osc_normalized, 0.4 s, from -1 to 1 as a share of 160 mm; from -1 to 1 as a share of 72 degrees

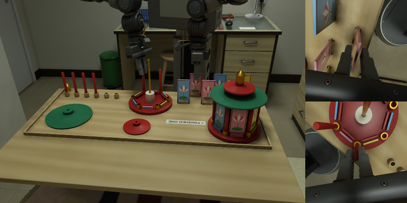R 497 -40 128, 7 19 -98, 94 -35 0, 11. L 419 176 108, 0 0 -100, -96 -27 0, 18. Base. Camera 1472 455 595, -79 -37 -49, -40 91 -4

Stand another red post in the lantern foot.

[0.002, 0.001, 0.001, 0.000, 0.000, 0.000, 0.57, 0.004, 0.002, 0.000, 0.000, 0.000, 0.000, 1.00, 0.000, 0.000, 0.000]
